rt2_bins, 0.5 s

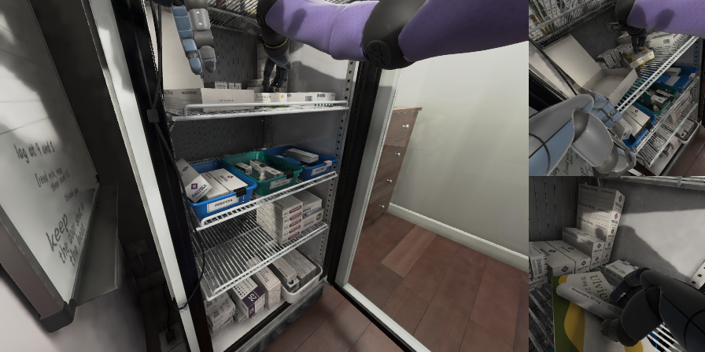R 763 -463 1051, 42 2 -91, 24 -97 9, 30, tips 17 17 105, 26 62 106, 7 62 106. L 506 -155 1067, -4 -18 -98, -97 24 -1, 49, tips 16 -8 106, 26 -72 107, 7 -72 107. Camera 243 -56 1023, 74 -54 -40, -59 -81 0

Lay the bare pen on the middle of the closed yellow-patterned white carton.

0 98 128 145 136 112 128 123 128 128 128 128 128 128 128 129 128 128 128 128 128 128 128 103 128 128 128 128 128 128 128 128 128
